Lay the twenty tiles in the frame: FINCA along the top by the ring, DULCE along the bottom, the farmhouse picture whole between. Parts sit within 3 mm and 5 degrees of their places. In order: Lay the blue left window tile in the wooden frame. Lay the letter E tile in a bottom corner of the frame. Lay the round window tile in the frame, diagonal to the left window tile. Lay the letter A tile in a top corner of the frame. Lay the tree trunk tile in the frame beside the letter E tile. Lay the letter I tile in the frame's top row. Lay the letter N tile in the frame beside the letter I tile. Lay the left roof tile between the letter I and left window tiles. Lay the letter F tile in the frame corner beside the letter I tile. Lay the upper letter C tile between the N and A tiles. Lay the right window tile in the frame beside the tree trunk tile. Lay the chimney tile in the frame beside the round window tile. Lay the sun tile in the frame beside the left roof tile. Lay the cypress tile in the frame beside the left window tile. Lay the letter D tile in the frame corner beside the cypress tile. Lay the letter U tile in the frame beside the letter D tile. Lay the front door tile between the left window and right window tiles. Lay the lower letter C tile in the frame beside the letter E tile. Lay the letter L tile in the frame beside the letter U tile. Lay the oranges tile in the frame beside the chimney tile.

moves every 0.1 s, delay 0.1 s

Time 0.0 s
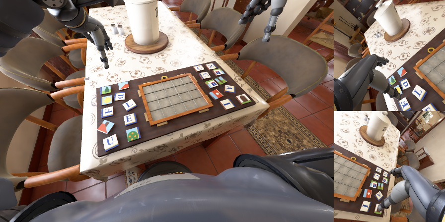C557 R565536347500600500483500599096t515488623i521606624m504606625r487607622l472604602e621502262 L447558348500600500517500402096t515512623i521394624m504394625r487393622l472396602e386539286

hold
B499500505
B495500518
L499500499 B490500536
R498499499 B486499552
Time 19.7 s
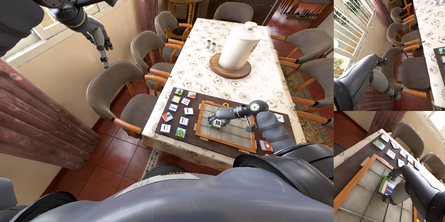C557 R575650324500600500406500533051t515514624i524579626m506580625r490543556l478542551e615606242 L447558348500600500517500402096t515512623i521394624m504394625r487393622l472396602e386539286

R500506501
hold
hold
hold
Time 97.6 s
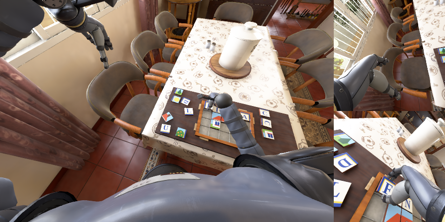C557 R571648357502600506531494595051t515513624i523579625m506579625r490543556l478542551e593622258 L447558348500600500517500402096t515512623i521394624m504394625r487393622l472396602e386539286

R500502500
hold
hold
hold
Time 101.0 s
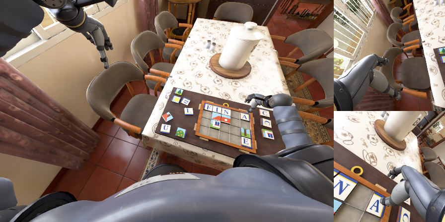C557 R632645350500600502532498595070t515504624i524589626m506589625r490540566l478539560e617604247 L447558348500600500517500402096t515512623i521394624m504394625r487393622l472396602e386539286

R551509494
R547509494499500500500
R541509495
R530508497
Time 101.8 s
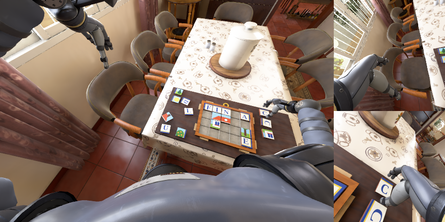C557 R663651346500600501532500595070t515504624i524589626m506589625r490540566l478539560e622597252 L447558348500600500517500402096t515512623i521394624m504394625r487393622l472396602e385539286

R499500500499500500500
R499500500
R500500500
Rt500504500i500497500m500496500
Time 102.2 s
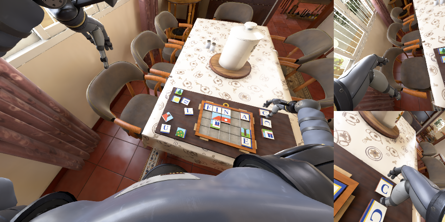C557 R663652346500600500532500595070t515504624i524589626m506589625r490540566l478539560e622597252 L447558348500600500517500402096t515512623i521394624m504394625r487393622l472396602e386539286

R500504500t500505500i500496500m500495500
R500507500500499500500t500505500m500495500
R500509500t500505500i500496500m500495500
R500508500t500504500i500496500m500495500
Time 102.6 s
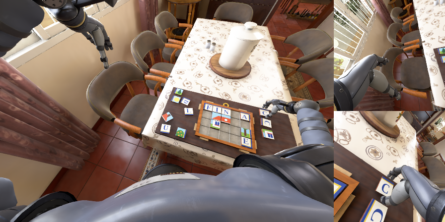C557 R663653346500600500532500595062t515508624i524586626m506585625r490540566l478539560e622597253 L447558348500600500517500402096t515512623i521394624m504394625r487393622l472396602e386539286

Rt500504500i500496500m500495500
R499501500t500504500i500495500m500495500
Rt500504500i500495500m500495500
Rt500499500i500495500m500500499
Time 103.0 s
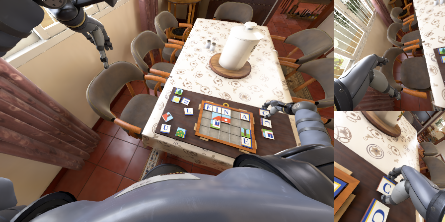C557 R663655346500600500531500595054t515512624i524581626m506580626r490540566l478539560e621598253 L447558348500600500517500402096t515512623i521394624m504394625r487393622l472396602e385539286

Rt500502500i500499500m500499500
Rt500507499i500499499m500497499r500500499l500500499
Rt501512499i499497499m500495499r500500497l501500497
Rt501511499
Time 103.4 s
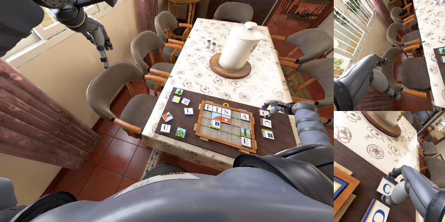C557 R663656346500600500531500595053t515512624i524579626m506579625r490540566l478539559e621598253 L447558348500600500517500402096t515512623i521394624m504394625r487393622l472396602e386539286

Ri499495500m500494499r500500497
Ri500495500r500500497l501501497
hold
Rt500510499r500500497
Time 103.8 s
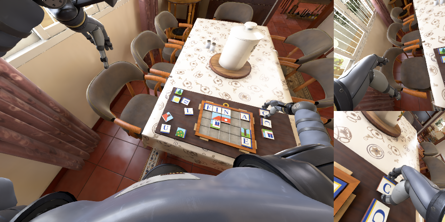C557 R663656346500600500531500595051t515513624i523579625m506579625r490540562l479539556e621598253 L447558348500600500517500402096t515512623i521394624m504394625r487393622l472396602e385539286

R500499500r500500497l500500498
R500494500
R499488500r500501497l500500498
R491484499501500500500
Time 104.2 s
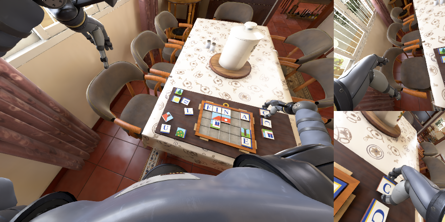C557 R663654346500600500531500595051t515513624i524579625m506579625r490540559l479540553e621598253 L447558348500600500517500402096t515512623i521394624m504394625r487393622l472396602e385539286

R481484498
R469485496501500499500r499501499l500501499
R458486496501500499500
R451489496502501500500
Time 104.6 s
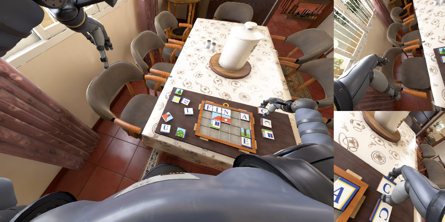C557 R653647346501600501531498595051t515513624i524579625m506579625r490541557l479541552e621598247 L447558348500600500517500402096t515512623i521394624m504394625r487393622l472396602e385539286

R447493496502501500500r500501499l500501499
R446497496
R447501496501500500500
R451505496502500500500
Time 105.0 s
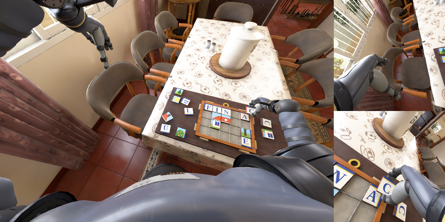C557 R631645344502600504532496595051t515513624i524579625m506579625r490542556l478542551e616604240 L447558348500600500517500402096t515512623i521394624m504394625r487393622l472396602e386539286

R456508497
R467508498501500500500
R479507499e493506497
R490506499
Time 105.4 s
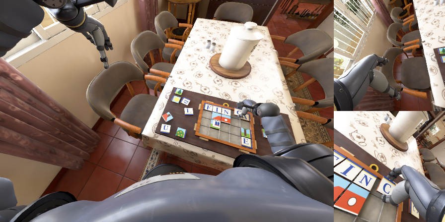C557 R614648343502600506533494594051t515513624i524579625m506579625r490542556l478542551e609610237 L447558348500600500517500402096t515512623i521394624m504394625r487393622l472396602e386539286

R498504499
hold
R500501500
hold
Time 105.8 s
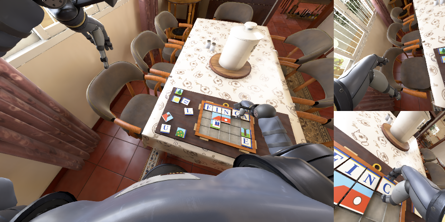C557 R613650343502600506533494594051t515513624i524579625m506579625r490542556l478542551e608611237 L447558348500600500517500402096t515512623i521394624m504394625r487393622l472396602e385539286

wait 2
R500502501500499500500
R500505501500498500500
R500506501
R501505500
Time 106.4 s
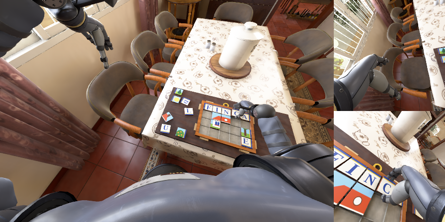C557 R613651343502600506531494595051t515513624i524579625m506579625r490542556l478542551e608611237 L447558348500600500517500402096t515512623i521394624m504394625r487393622l472396602e386539286

hold
hold
hold
R500500500t500505500i500498500m500497500
R500501500t500501500i500499500m500499500
